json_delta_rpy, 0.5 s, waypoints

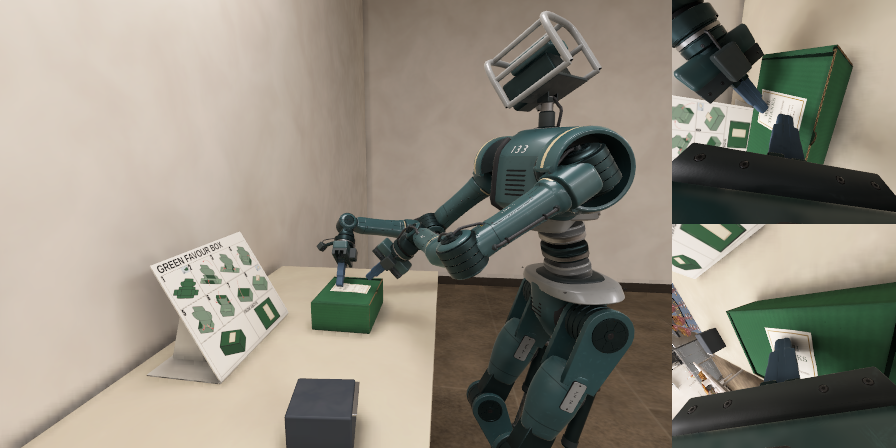R 572 -161 878, 13 60 -79, -18 -77 -61, 0. L 476 -133 906, 64 -42 -64, -64 17 -75, 0. Base. Camera 558 1087 1266, 2 -99 -16, -100 -1 -4

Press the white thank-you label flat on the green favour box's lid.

{"right": {"position": {"x": -0.2, "y": 0.2, "z": -7.4}, "rotation": {"roll": -0.3, "pitch": 0.4, "yaw": -0.1}}, "left": {"position": {"x": 58.1, "y": -13.4, "z": -28.0}, "rotation": {"roll": -2.3, "pitch": 0.9, "yaw": -2.8}}, "base": {"forward": 0.2, "left": -0.1, "turn_left": 0.0}}
